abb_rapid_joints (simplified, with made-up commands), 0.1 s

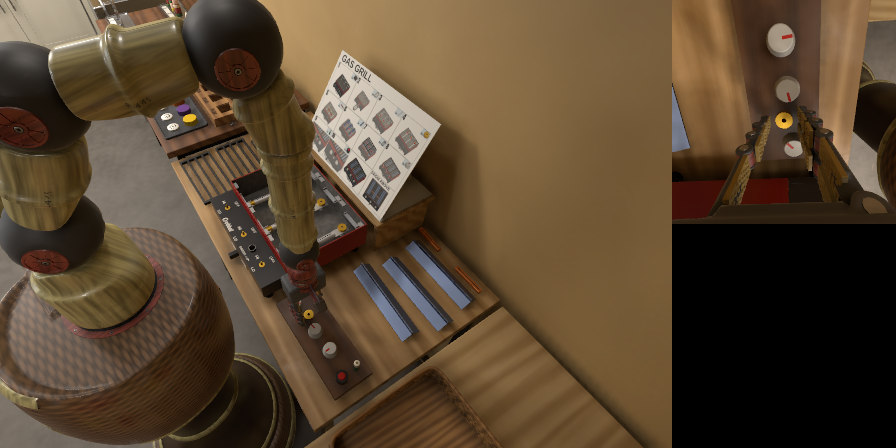R joints 32 23 49 108 -7 0 -101, 337 -190 50, 0 0 -100, -97 24 0, 40. Torso joints 395. Base. Camera 79 -542 946, 45 43 -78, 69 -72 0
MoveAbsJ [32.0,23.1,48.8,107.9,-6.9,-0.2,-101.1], v10, fine, tool0;
g_MoveTo 40.2;
Set_torso [394.5];
Set_base [0.0,0.0,0.0];

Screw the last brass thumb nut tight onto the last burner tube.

MoveAbsJ [31.9,23.0,50.0,106.7,-7.0,-0.1,-101.0], v50, fine, tool0;
g_MoveTo 16.2;
Set_base [-0.1,0.0,0.0];
